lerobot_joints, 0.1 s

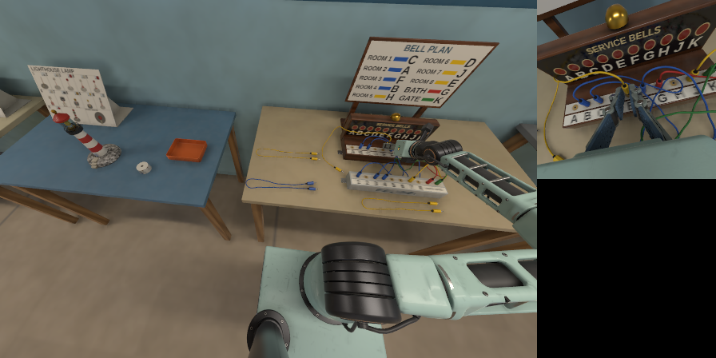R joints 88 82 73 100 78 -26 22, 620 -328 90, 74 0 -67, 0 -100 0, 13. Torso joints 406. Base. Camera -10 144 689, 54 7 -84, 13 -99 0
{"j1.pos": 87.5, "j2.pos": 81.8, "j3.pos": 73.5, "j4.pos": 100.0, "j5.pos": 78.4, "j6.pos": -26.2, "j7.pos": 22.4, "grip.pos": 9, "t1.pos": 405.7, "forward.pos": 0.0, "left.pos": 0.0, "turn_left.pos": 0.0}

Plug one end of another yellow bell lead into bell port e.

{"j1.pos": 87.2, "j2.pos": 82.4, "j3.pos": 72.9, "j4.pos": 99.6, "j5.pos": 77.3, "j6.pos": -25.9, "j7.pos": 23.0, "grip.pos": 0, "t1.pos": 405.7, "forward.pos": 0.0, "left.pos": -0.1, "turn_left.pos": 0.0}
